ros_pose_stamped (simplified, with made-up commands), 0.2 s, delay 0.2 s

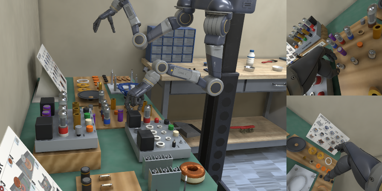R 541 -377 375, 0 0 -100, 100 0 0, 96, tips 15 -12 123, 21 106 124, 4 106 125, -13 107 122, -28 104 102. L 463 210 76, 0 0 -100, -99 -17 0, 31, tips 15 -24 124, 24 -70 125, 7 -70 125, -10 -40 66, -21 -39 60. Base. Camera 774 1481 595, -25 -91 -33, -97 25 6
right_pose: {position: {x: 0.5405, y: -0.3767, z: 0.3748}, orientation: {x: -0.707, y: -0.707, z: 0.001, w: 0.000}}
right_gripper: {position: 0.0960}
right_thumb: {thumb_x: 0.0150, thumb_y: -0.0120, thumb_z: 0.1231}
right_index: {index_x: 0.0211, index_y: 0.1056, index_z: 0.1242}
right_middle: {middle_x: 0.0040, middle_y: 0.1063, middle_z: 0.1253}
right_ring: {ring_x: -0.0125, ring_y: 0.1067, ring_z: 0.1216}
right_little: {little_x: -0.0281, little_y: 0.1044, little_z: 0.1022}
left_pose: {position: {x: 0.4631, y: 0.2101, z: 0.0756}, orientation: {x: 0.765, y: -0.645, z: -0.001, w: 0.001}}
left_gripper: {position: 0.0314}
left_thumb: {thumb_x: 0.0153, thumb_y: -0.0239, thumb_z: 0.1243}
left_index: {index_x: 0.0238, index_y: -0.0702, index_z: 0.1250}
left_middle: {middle_x: 0.0065, middle_y: -0.0703, middle_z: 0.1251}
left_ring: {ring_x: -0.0096, ring_y: -0.0399, ring_z: 0.0663}
left_little: {little_x: -0.0211, little_y: -0.0394, little_z: 0.0598}
base: {forward: 0.0000, left: 0.0000, turn_left: 0.000}

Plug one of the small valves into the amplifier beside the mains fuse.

right_pose: {position: {x: 0.5405, y: -0.3765, z: 0.3748}, orientation: {x: -0.707, y: -0.707, z: 0.001, w: 0.000}}
right_thumb: {thumb_x: 0.0149, thumb_y: -0.0120, thumb_z: 0.1231}
left_pose: {position: {x: 0.4635, y: 0.2103, z: 0.0679}, orientation: {x: 0.767, y: -0.642, z: -0.002, w: 0.001}}
left_thumb: {thumb_x: 0.0154, thumb_y: -0.0241, thumb_z: 0.1243}
left_index: {index_x: 0.0238, index_y: -0.0697, index_z: 0.1250}
left_middle: {middle_x: 0.0065, middle_y: -0.0698, middle_z: 0.1251}
left_ring: {ring_x: -0.0101, ring_y: -0.0399, ring_z: 0.0664}
left_little: {little_x: -0.0208, little_y: -0.0394, little_z: 0.0599}
base: {forward: 0.0002, left: 0.0001, turn_left: 0.000}
